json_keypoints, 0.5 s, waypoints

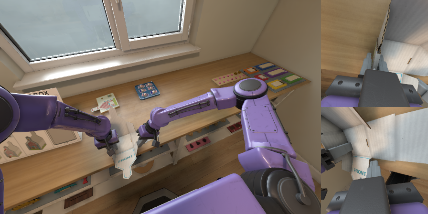R 404 -6 34, -5 57 -82, 7 -82 -57, 0. L 438 129 14, 0 1 -100, 8 -100 -1, 19. Base. Head -19 49. Camera 122 -26 621, 62 -21 -75, -33 -95 0
{"right": {"points": [410.5, -74.7, 132.2, 403.4, 2.0, 39.6, 404.8, -14.4, 28.1]}, "left": {"points": [438.0, 127.2, 133.8, 439.7, 109.2, 13.6, 436.7, 147.9, 14.0]}, "base": [0.0, 0.0, 0.000], "head": [-0.331, 0.852]}

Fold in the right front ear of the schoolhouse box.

{"right": {"points": [459.2, -100.2, 148.9, 454.0, -44.9, 42.1, 455.5, -63.3, 34.4]}, "left": {"points": [439.0, 127.9, 126.6, 440.2, 109.3, 6.2, 436.9, 151.9, 7.1]}}
